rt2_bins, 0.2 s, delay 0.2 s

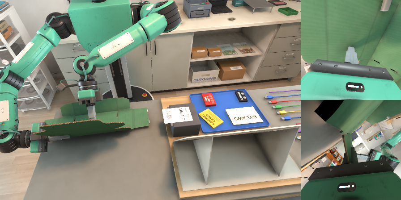R 696 -201 63, -3 98 -18, -90 5 43, 3. L 720 -69 143, 67 -4 -75, -75 3 -67, 0. Base. Camera 1164 92 659, -70 9 -71, 18 98 -5

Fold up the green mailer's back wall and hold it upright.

0 121 128 126 127 92 130 255 128 128 128 128 128 128 254 128 128 128
